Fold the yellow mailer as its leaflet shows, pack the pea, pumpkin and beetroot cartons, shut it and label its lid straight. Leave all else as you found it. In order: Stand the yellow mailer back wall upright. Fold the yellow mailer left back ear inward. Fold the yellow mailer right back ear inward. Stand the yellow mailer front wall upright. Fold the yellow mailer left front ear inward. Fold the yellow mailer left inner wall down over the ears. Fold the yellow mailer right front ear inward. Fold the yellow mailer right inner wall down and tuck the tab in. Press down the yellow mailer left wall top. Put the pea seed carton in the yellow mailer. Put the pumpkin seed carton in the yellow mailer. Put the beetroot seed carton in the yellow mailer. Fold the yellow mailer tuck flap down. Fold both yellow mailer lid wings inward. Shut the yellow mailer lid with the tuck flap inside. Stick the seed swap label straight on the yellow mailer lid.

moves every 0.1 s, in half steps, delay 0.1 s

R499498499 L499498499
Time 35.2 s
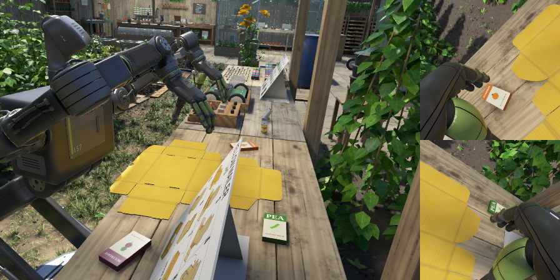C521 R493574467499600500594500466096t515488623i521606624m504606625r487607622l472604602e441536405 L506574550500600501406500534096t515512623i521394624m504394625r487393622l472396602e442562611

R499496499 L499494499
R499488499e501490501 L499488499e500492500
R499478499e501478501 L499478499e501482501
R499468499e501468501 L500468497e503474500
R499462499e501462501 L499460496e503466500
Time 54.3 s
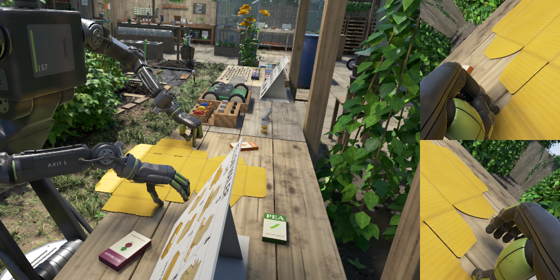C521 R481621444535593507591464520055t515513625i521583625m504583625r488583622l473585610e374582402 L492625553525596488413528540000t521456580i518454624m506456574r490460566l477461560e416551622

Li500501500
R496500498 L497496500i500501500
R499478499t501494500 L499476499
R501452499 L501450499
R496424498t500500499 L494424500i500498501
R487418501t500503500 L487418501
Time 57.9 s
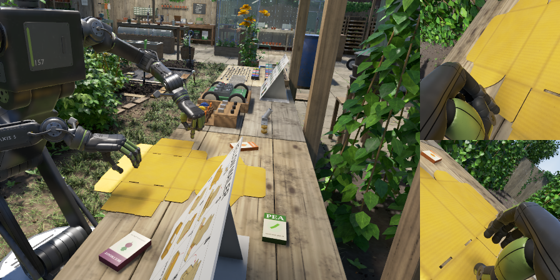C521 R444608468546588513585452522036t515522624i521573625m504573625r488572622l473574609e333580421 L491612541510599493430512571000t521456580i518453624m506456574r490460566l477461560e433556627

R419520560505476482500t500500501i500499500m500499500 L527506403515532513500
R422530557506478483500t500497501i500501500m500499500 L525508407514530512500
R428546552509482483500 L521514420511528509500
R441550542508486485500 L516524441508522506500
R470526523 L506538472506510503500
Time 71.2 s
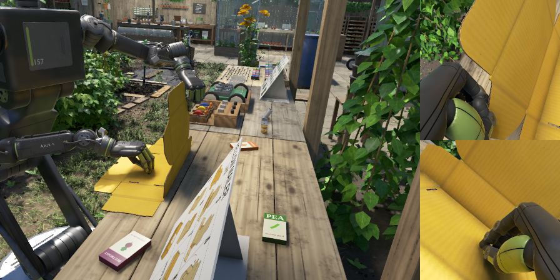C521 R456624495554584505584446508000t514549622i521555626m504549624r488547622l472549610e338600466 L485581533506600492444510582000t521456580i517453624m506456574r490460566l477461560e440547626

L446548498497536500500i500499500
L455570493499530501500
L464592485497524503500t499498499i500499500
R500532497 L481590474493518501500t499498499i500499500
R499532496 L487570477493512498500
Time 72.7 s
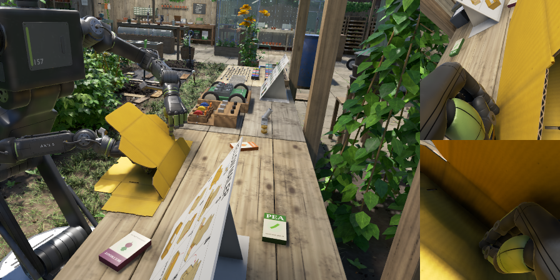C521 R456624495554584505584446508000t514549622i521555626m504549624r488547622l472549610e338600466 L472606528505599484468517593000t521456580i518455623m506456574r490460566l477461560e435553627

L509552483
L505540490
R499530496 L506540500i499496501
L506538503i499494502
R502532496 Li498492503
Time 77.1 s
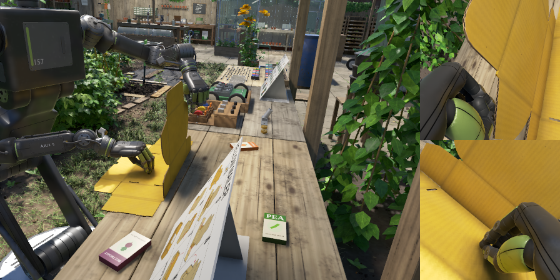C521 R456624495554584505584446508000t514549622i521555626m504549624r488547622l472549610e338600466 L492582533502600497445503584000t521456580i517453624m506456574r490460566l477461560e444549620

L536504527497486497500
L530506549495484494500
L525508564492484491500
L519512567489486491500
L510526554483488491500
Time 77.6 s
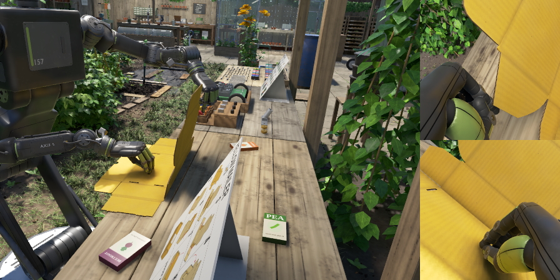C521 R456624495554584505584446508000t514549622i521555626m504549624r488547622l472549610e338600466 L502584545507599492433511574000t521456580i517453624m506456574r490460566l477461560e438544629

L500540535476488489500
L494552522471490489500
L491558514468492489500
L487566504471494486500
L483570491475494482500
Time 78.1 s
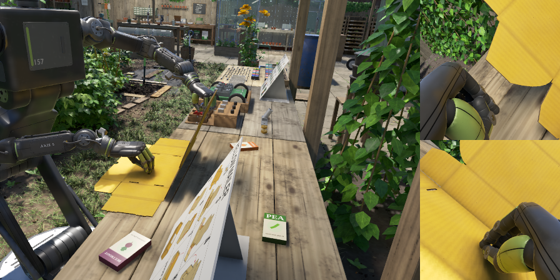C521 R456624495554584505584446508000t514549622i521555626m504549624r488547622l472549610e338600466 L501595553517594472429532563000t521456580i517453624m506456574r490460566l477461560e429539637

L479576484478494480500
L479578487479492478500
L487554493489494486500
L496522496497496494500
hold
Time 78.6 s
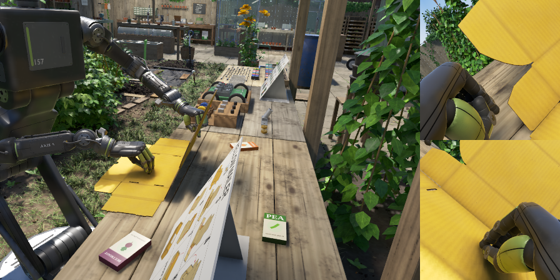C521 R456624495554584505584446508000t514549622i521555626m504549624r488547622l472549610e338600466 L497613550533583456433554551000t521456580i517453624m506456574r490460566l477461560e415563634

hold
hold
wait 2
L504502496
L506502495
L504502496
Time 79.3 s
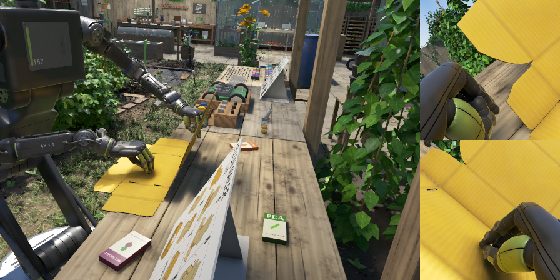C521 R456624495554584505584446508000t514549622i521555626m504549624r488547622l472549610e338600466 L497613550535583456433555551000t521456580i517453624m506456574r490460566l477461560e414565633

hold
hold
L501508469497500497500
L499514443496498496500
L480506453497498497500
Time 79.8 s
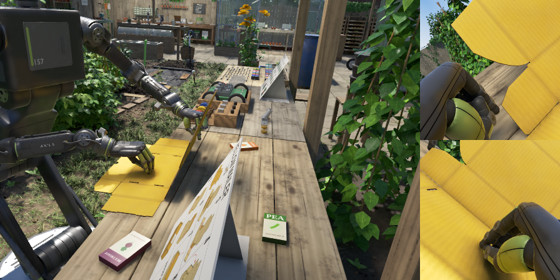C521 R456624495554584505584446508000t514549622i521555626m504549624r488547622l472549610e338600466 L497615545536582455434556550000t521456580i517453624m506456574r490460566l477461560e414567631

L460490478497498500500
L446484496498500504500
L442486500500500508500
L444490493501498513500
L445494480505496517500
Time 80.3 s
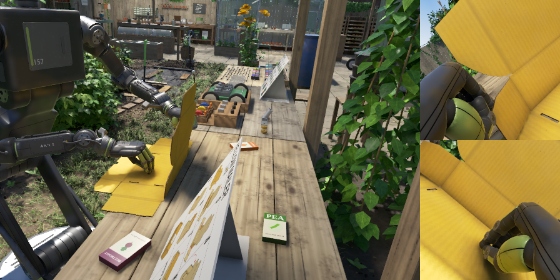C521 R456624495554584505584446508000t514549622i521555626m504549624r488547622l472549610e338600466 L483612541532583454430554548000t521456580i517452625m506456574r490460566l477461560e401575629

L451496466509492521500
L457500458513488523500
L470504448512488522500e495552442
L485510440512488519500e512550431
L502516438516486520500e527550414
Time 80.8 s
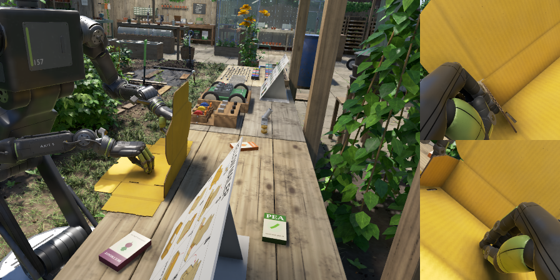C521 R456624495554584505584446508000t514549622i521555626m504550624r488547622l472549610e338601466 L472613530520592466417535544000t521456580i517452624m506456574r490460566l477461560e397587616

L516516438518484516500i500501500
L526520440516488502500
L527524447510492488500i500501500
L518526467506496486500i500499500
L506518489m501500500
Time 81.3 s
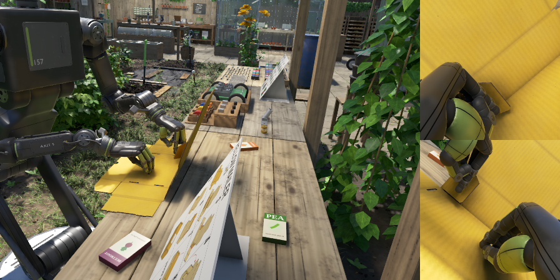C521 R456624495554584505584446508000t515549622i521555626m504549624r488547622l472549610e338600466 L477618517522595478413529539000t521456580i517454624m506456574r490460566l477461560e400596598

L492504518500502503500i500499500
L483492541497502511500i499497501
L489480549495504515500i499496501
L499468545495504515500
L515448533i499497501
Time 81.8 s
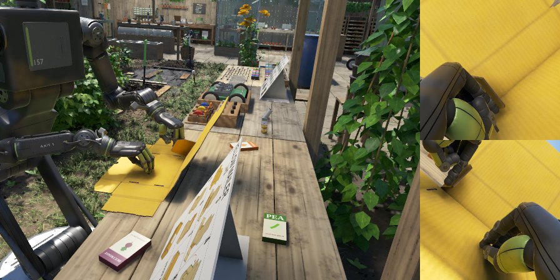C521 R456624495554584505584446508000t515549622i521555626m504549624r488547622l472549610e338600466 L474615526514596475412524540000t521456580i517450625m507456574r490460566l477461560e401592607

L525430521i500501500
L524428508501504499500
L513440499502508496500i501504499
L487466477503518489500
L463490458503526483500i500501500
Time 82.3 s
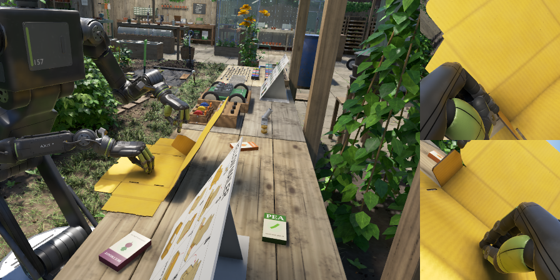C521 R456624495554584505584446508000t515549622i521555626m504549624r488547622l472549610e338600466 L478600529515596475414525544000t521456580i517452625m507456574r490460566l477461560e410588610

L453504448505530482500
L458510446508530485500
L473522443511530495500
L490536440515530505500
R499530496 L502550443517528509500
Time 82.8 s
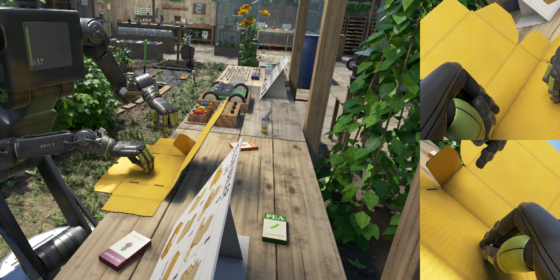C521 R456624495554584505584446508000t515549622i521555626m504550624r488547622l472549610e338600466 L468603515519596477433529568000t521456580i517452625m507456574r490460566l477461560e411588609

L507558455517524509500
L515570469513518507500
L522574482508514506500
L514548492
L506516497
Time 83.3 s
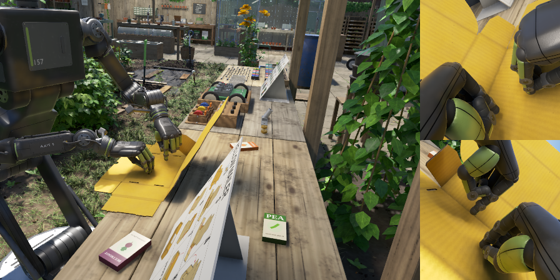C521 R456624495554584505584446508000t515549622i521555626m504549624r488547622l472549610e338600466 L470621507509599487446516582000t521456580i517452625m507456574r490460566l477461560e421587600

L501502499500500500500
hold
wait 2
R497506497501500504500
R499480496500500503500
R503458486501498501500
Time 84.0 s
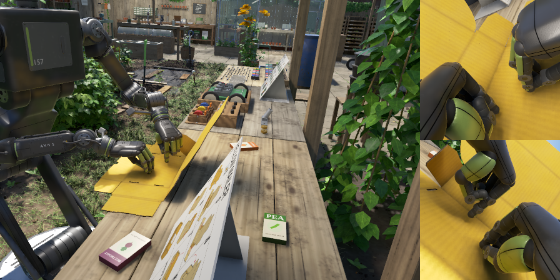C521 R455624495553585505584447508000t514548622i521555626m504550625r488547622l472549610e338600466 L470621507509599486446516582000t521456580i517452625m507456574r490460566l477461560e421587600

R505444473501496501500t501502499m500499499r500504500l500504500
R507452446501492507500t501503499i500492497
R511462421504488513500t501505499
R514464407504486516500t502506498i499492497
R514466407504484516500t502507498i498492497m501498499
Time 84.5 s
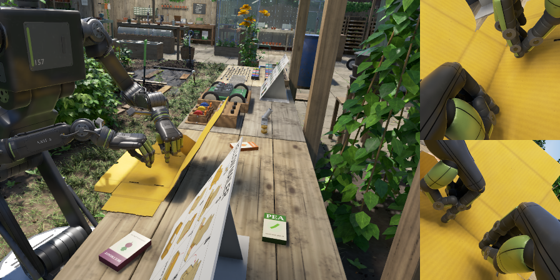C521 R458613484548588509587452512000t514547622i522553626m504549625r488551622l472553609e345596448 L471621507509599486446516582000t521456580i517452625m507456574r490460566l477461560e421587600

R513466408502484517500t502507497i498491497
R513466408502486517500t501499500i499494498m500500499
R512466411505486517500t500497501i500495499m500501500
R512466417504486516500t500497500i500496498
R507476449503492509500
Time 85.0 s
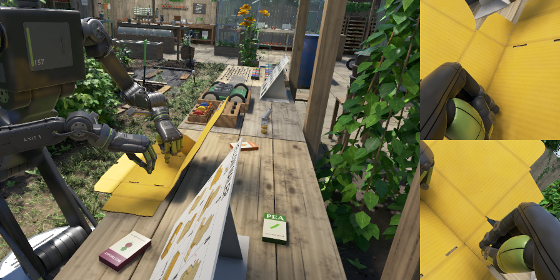C521 R461605458531594517591465524000t515547622i521554627m504549625r488551622l472553610e354576419 L471621506509599487446516582000t521456580i517452625m507456574r490460566l477461560e421587600

Rt500498500i500497499
Rm499500500
hold
hold
hold
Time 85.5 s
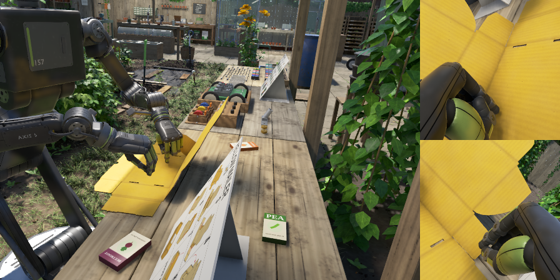C521 R462602451527594519591469526000t515546622i522554626m503549625r488551622l472553610e355570415 L471621506509599487446516582000t521456580i517452625m507456574r490460566l477461560e421587600

hold
R500500503
hold
Rt500498500
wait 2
Rt502500500i500501500m500502501
Rt523510496i504531503m498516506r499506502l500501500
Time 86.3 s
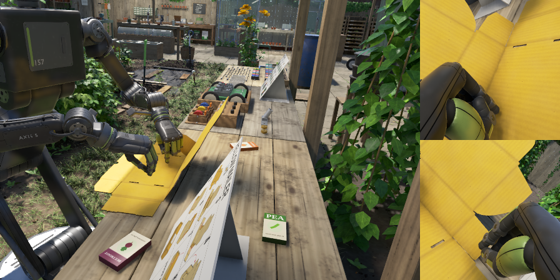C521 R462603452527594519591469526000t514544622i522553626m503549625r488551622l472553610e355571415 L471621506509599487446516582000t521456580i517452625m507456574r490460566l477461560e421587600

Rt541523485i505563493m498550507r497530505l496510502
Rt543537471i504575478m499585489r495563497l487535498
Rt524543461i501556472m502582473r496574482l485555486
Rt501538465m504552472r499556477l491554477
Rt493524477r500529481l498532481
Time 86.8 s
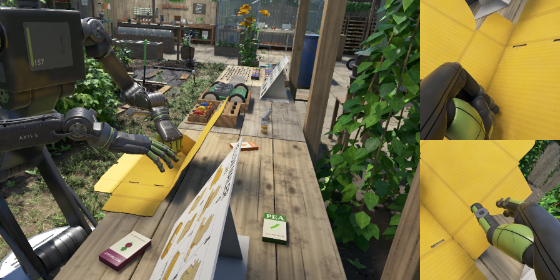C521 R462603452527594519591469526037t564586589i527635606m502642614r482623616l458598604e355571415 L471621506509599487446516582000t521456580i517452625m507456574r490460566l477461560e421587600

Rt496509490i499499502m501503496r501509493l501510492
Rt500497502i494480516m500477515r500494504l501501499
Rt496480512i490448526m499431519r502455518l503480512
Rt485465514i492423520m501402486r505414498l513439508
Rt472456505i497432507m502421458r507415461l518425478
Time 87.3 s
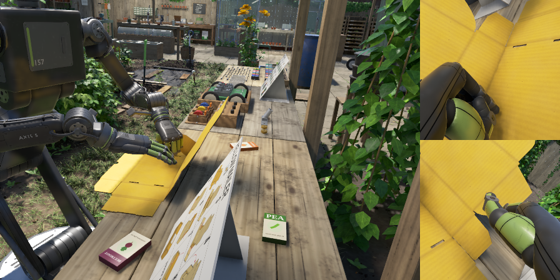C521 R462603452527594519591469526000t554590584i518604624m503602625r484610619l460606599e355571415 L471621506509599487446516582000t521456580i517452625m507456574r490460566l477461560e421587600

Rt472462496i500462498m502463456r505451446l513447458
Rt480477493i500489498r502487463l508482463
Rt491490496i500498499m501498493l503498485
Rt497497499m500500495l501500495
R497498500t497497499i501495499 L499498499
